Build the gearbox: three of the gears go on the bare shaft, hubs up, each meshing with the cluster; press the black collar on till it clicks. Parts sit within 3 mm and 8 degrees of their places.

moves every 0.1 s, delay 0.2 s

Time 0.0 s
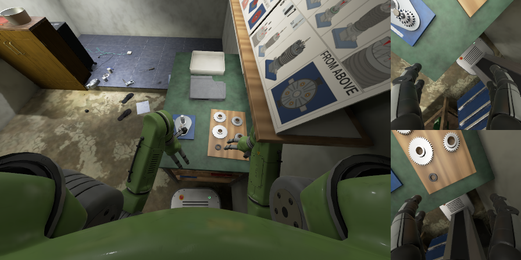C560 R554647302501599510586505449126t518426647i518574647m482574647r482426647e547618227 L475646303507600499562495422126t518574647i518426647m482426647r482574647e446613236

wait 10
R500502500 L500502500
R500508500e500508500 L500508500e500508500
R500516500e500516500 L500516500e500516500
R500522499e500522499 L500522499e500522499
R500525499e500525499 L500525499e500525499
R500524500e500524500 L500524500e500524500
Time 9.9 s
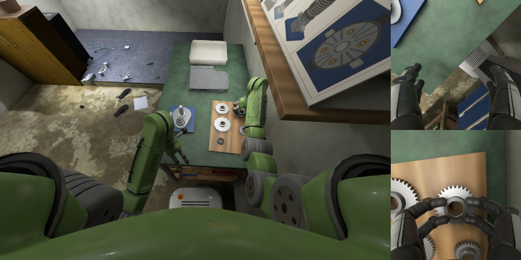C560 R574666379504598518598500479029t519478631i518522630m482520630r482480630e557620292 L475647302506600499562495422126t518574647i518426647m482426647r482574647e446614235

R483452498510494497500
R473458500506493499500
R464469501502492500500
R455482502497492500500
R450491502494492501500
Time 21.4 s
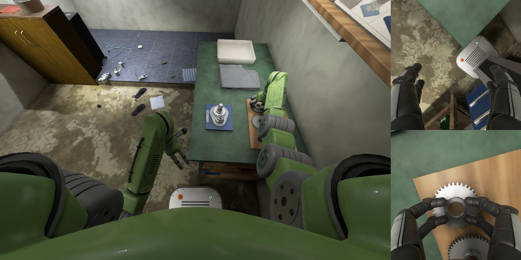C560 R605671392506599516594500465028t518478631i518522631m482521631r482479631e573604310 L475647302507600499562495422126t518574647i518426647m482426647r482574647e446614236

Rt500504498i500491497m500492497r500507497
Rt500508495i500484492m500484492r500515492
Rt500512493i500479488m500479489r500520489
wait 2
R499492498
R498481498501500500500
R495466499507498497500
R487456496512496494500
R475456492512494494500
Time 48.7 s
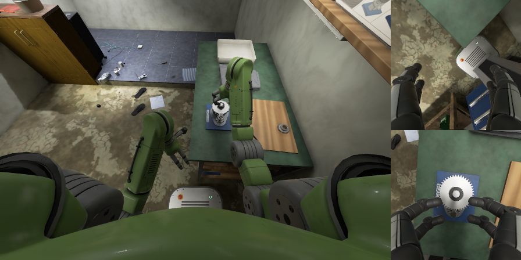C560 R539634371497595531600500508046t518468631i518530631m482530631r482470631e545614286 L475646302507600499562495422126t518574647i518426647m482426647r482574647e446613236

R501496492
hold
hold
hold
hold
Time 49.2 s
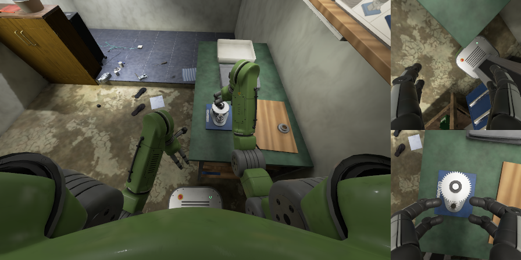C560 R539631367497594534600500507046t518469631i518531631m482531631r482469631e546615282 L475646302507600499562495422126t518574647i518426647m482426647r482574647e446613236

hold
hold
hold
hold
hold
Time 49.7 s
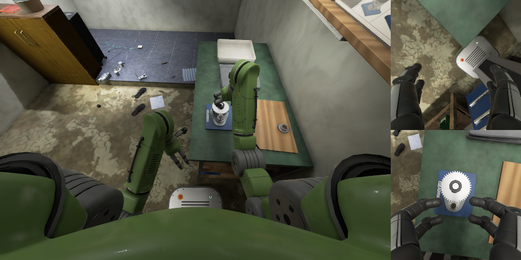C560 R539631367497594534600500507046t518469631i518531631m482531631r482469631e546615282 L475646302507600499562495422126t518574647i518426647m482426647r482574647e446613236

hold
hold
hold
hold
R500499499
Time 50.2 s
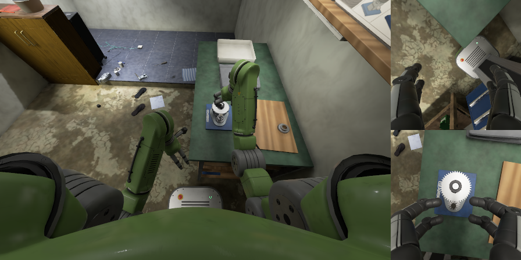C560 R539631367497594534600500507046t518469631i518531631m482531631r482469631e546615282 L475646302507600499562495422126t518574647i518426647m482426647r482574647e446613236

done
